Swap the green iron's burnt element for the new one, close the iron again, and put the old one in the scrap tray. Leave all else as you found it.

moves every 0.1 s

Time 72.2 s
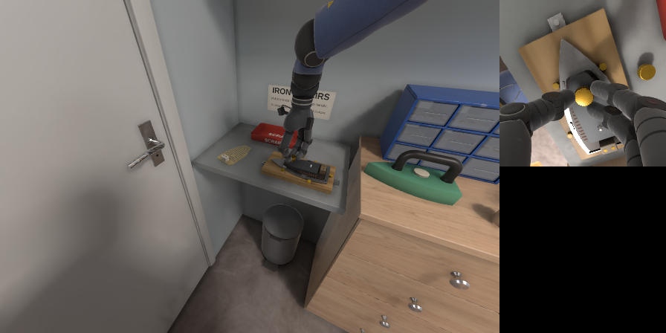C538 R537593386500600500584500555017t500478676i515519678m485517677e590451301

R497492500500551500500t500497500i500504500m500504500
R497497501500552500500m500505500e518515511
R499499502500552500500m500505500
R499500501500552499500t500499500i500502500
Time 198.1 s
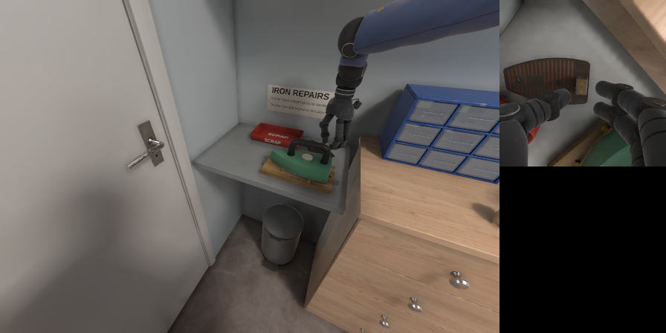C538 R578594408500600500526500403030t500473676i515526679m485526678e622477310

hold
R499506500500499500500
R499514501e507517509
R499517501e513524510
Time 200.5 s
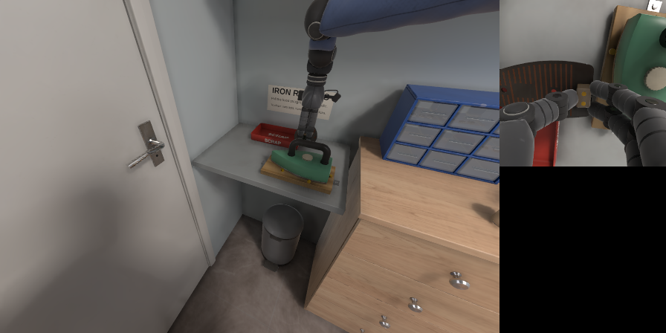C538 R549584410500600500458500409012t500483676i515518678m485518678e612481320

R454495523500544500500e462514528
R458496527500544500500e454505523
R463499533500544500500e444497518
R467499539501545500500e437494516
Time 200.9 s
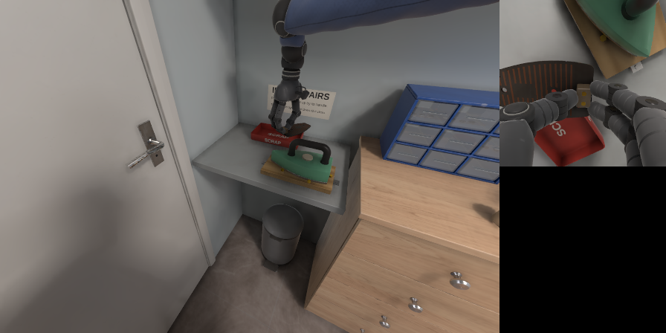C538 R533583419500600499415499448012t500483676i515518678m485518678e591482329

R473502545501544500500e438505519
R480504548501542499500e441520522
R487509549501538499500e443530524
R491512548502533499500e444537524
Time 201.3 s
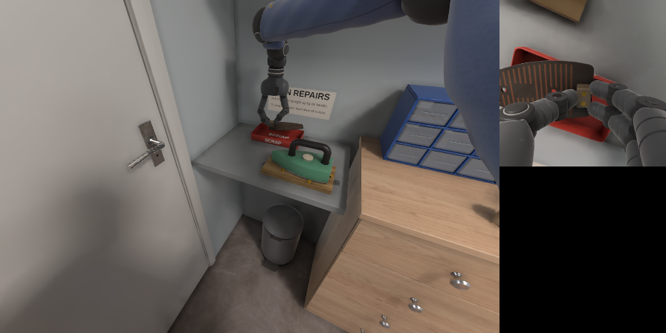C538 R523584439500600499401500510012t500483676i515518678m485518678e564488338

R495514537502524500500e457533519
R498516523502515500500e474527514
R502510511502507499500
hold
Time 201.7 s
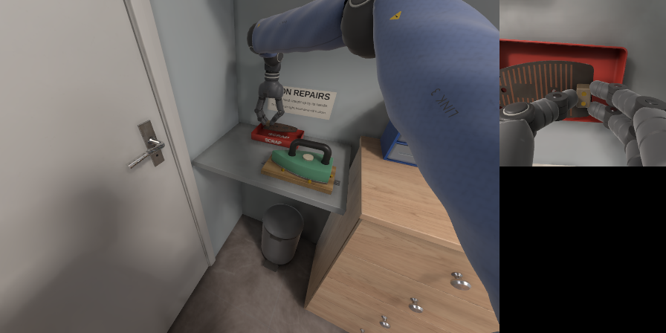C538 R521591453500600500409500542012t500483676i515518678m485518678e551498343

R501499499
hold
hold
hold
hold
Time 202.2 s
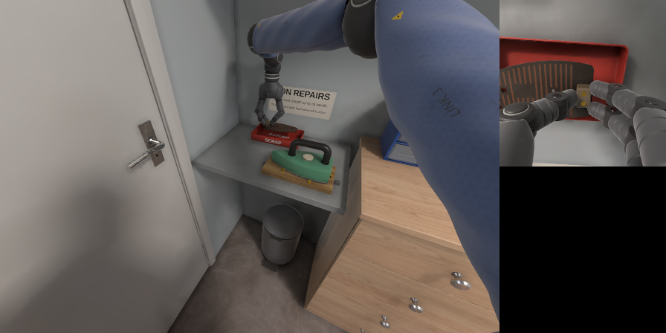C538 R521591454500600501409500541012t500483676i515518678m485518678e552498343

R501500498
hold
hold
hold
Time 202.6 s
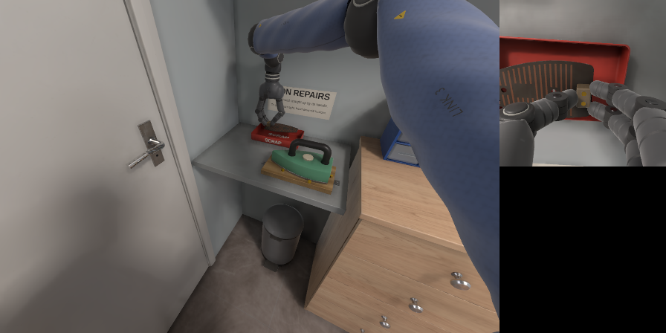C538 R521592454500600501409500541012t500483676i515518678m485518678e553498343

R501507497
R502516495
R502520495
R500518497
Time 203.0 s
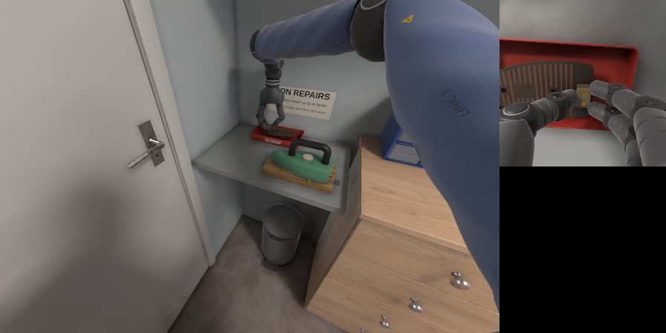C538 R522597453500600501409500541012t500483676i515518678m485518678e557500344

R500517498
R499516499t500520491i500486494m500483493
R499508499t500507497i500495498m500494498
Rt500499500i500501500m500501500
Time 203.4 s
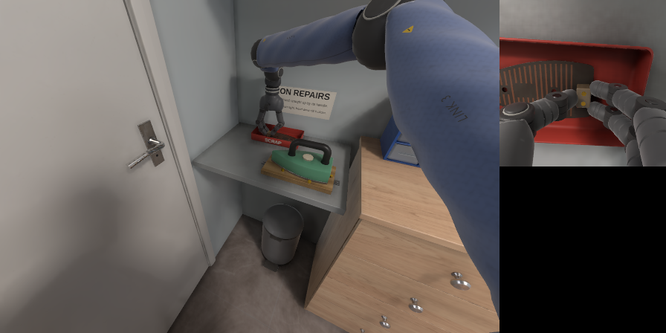C538 R522604452500600500409500541013t500483676i515518678m485518678e559503345

Rt500498500i500502500m500502500
Rt500497500i500503500m500503500
Rt500497500i500504500m500504500
Rt500493500i500506500m500506500
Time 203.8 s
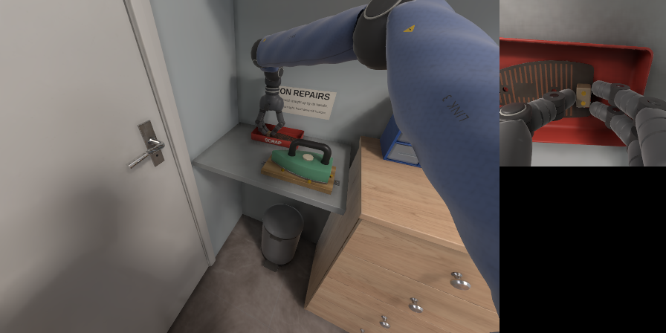C538 R522604452500600501409500541020t500479677i515521678m485521678e559503345

Rt500495500i500503500m500504500
hold
Rt500499500
R498498499
hold
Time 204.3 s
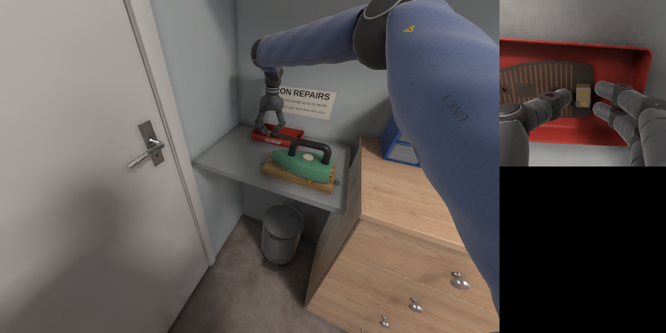C538 R522604452500600501409500541028t500474677i515525678m485525678e559503345

hold
hold
R499485498
R500471497t500495500i500504500m500504500
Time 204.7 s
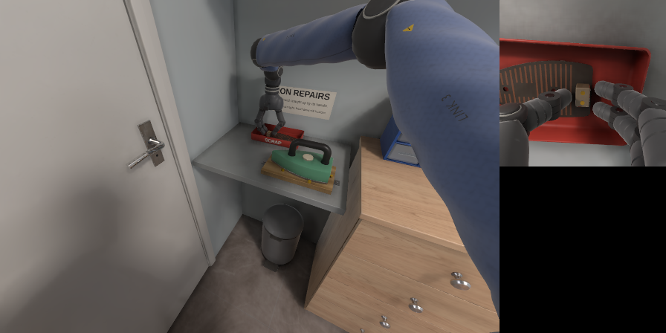C538 R522602452500600501409500541028t500474677i515525678m485525678e558502345

R501464492505500501500t500487500i500513500m500512500
R502465486510500501500t500480500i500521500m500520500e545468481
R505466482514500502500t500475500i500526500m500525500e557463474
R503472479516500503500t500480500i500520500m500520500e561469472
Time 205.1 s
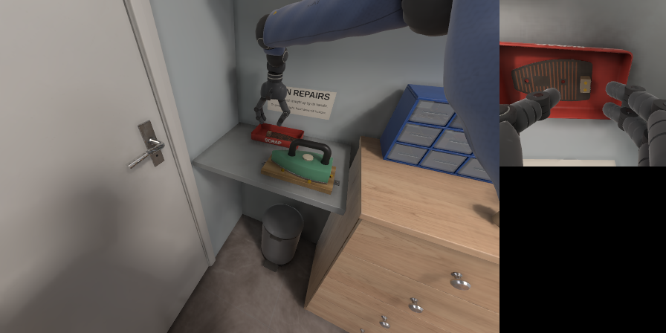C538 R523589449500599511409495541058t500459677i515539678m485539678e574488336

R502476477518500503500t500488500
R502479475520499503500
R502481475520499504500
R502485478517500504500
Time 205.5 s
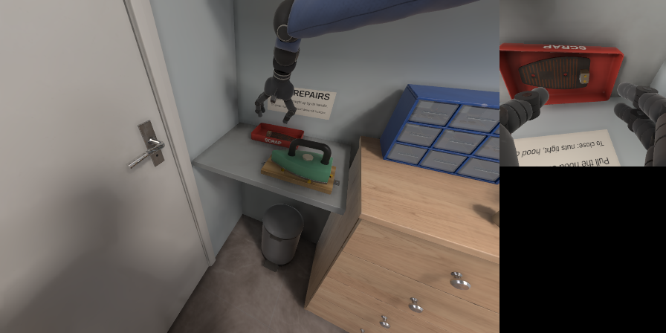C538 R524579440496592538409480537089t500443677i515555678m485555678e601478323

R501490483513500503500
R499495491507500501500
hold
hold
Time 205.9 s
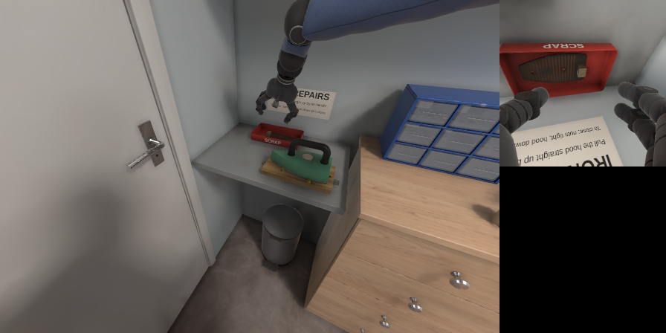C538 R524575435493585553410471533089t500443677i515555678m485555678e609477319

hold
hold
hold
hold
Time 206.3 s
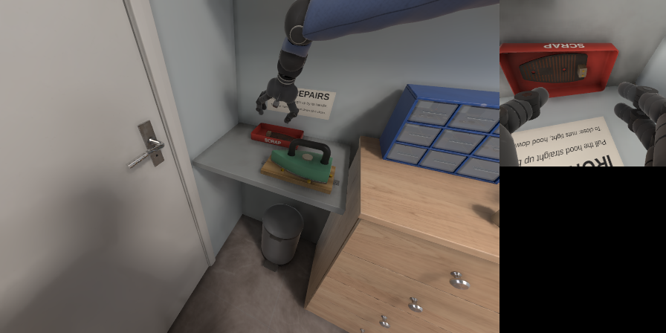C538 R524575435493585552410472533089t500443677i515555678m485555678e609477318

hold
hold
hold
hold
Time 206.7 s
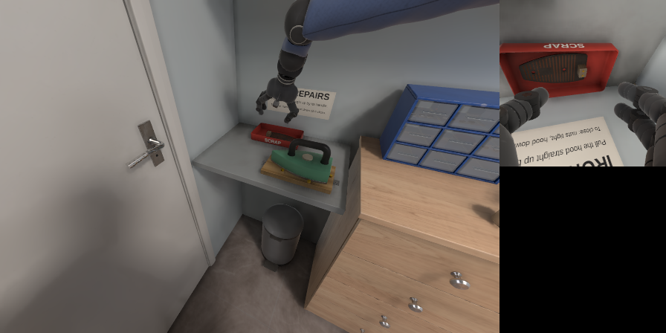C538 R524575435493585552410472533089t500443677i515555678m485555678e609477318

hold
hold
hold
hold
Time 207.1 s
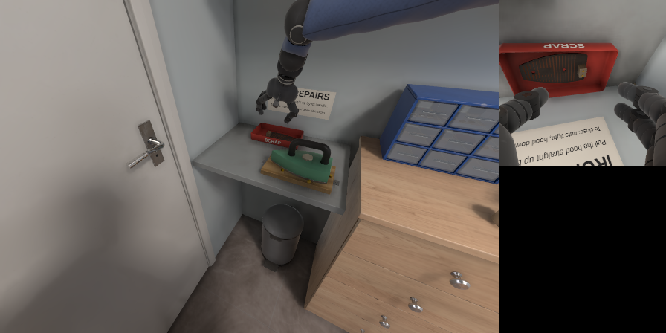C538 R524575435493585552410472533089t500443677i515555678m485555678e609477318

done
